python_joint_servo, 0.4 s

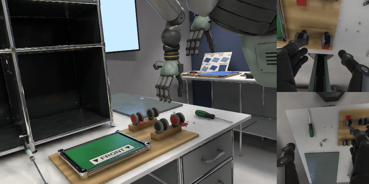R joints -39 146 63 115 -76 39 76, 455 -171 345, 0 0 -100, 0 100 0, 126, tips 0 -75 145, 23 74 147, 0 74 147, -23 74 147. L joints 122 9 -120 108 -57 19 -83, 478 13 179, 5 0 -100, 0 -100 1, 71, tips 0 46 145, 23 -43 147, 0 -43 147, -23 -43 147. Torso joints 829. Base. Camera -124 651 371, 78 -60 -19, -62 -78 -9
right.servo_j([-0.673, 2.555, 1.094, 2.007, -1.329, 0.683, 1.325])
right.gripper.move(0.126)
right.move_thumb(0.000, -0.075, 0.145)
right.move_index(0.023, 0.074, 0.147)
right.move_middle(0.000, 0.074, 0.147)
right.move_ring(-0.023, 0.074, 0.147)
left.servo_j([2.129, 0.157, -2.102, 1.887, -0.995, 0.339, -1.443])
left.gripper.move(0.071)
left.move_thumb(0.000, 0.046, 0.145)
left.move_index(0.023, -0.043, 0.147)
left.move_middle(0.000, -0.043, 0.147)
left.move_ring(-0.023, -0.043, 0.147)
torso.move(0.829)
base.move(0.000, 0.000, 0.000)

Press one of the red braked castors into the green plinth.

left.servo_j([2.111, 0.153, -2.109, 1.884, -0.987, 0.318, -1.442])
left.gripper.move(0.073)
left.move_index(0.023, -0.044, 0.147)
left.move_middle(0.000, -0.044, 0.147)
left.move_ring(-0.023, -0.044, 0.147)
